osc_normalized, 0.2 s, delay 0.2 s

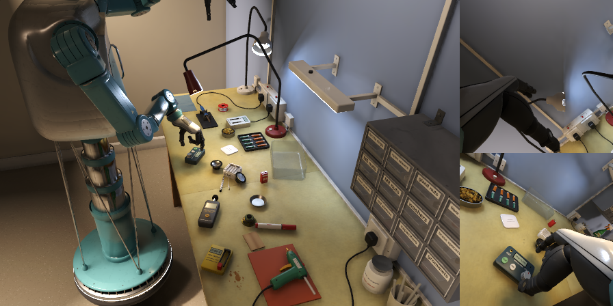R 370 -41 72, 0 0 -100, 80 -60 0, 47, tips 15 4 124, 15 89 126, 6 44 74. L 572 249 519, 39 0 -92, -92 0 -39, 96, tips 15 12 123, 21 -106 124, 4 -106 125. Camera 177 -1290 910, 22 79 -57, 96 -27 0

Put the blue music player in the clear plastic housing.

[0.046, 0.037, -0.109, 0.000, 0.000, 0.000, 0.01, 0.000, 0.000, 0.000, 0.000, 0.000, 0.000, 0.000, 0.000, 0.000, 0.000, 0.000, 0.000, 0.000, 0.000, 0.000, -1.00, 0.000, 0.000, 0.000, 0.000, 0.000, 0.000, 0.000, 0.000, 0.000]
